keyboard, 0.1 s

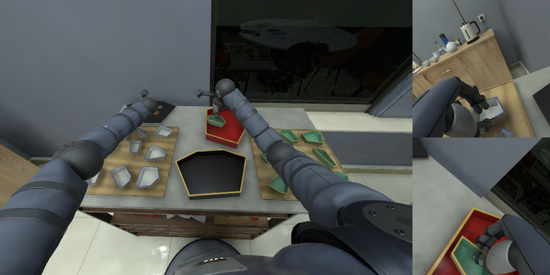R 53 508 582, -1 99 -13, -2 13 99, 0, tips 15 40 124, 23 54 125, 5 53 125, -10 43 56, -22 42 51. L -395 515 505, -32 94 13, 94 29 20, 14, tips 15 -32 124, 24 -61 125, 6 -62 125, -10 -40 66, -21 -39 60. Base. Head -16 49. Camera 1371, 0 75 66, 100 0 0

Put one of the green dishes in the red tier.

R> f7 L> d1 f5
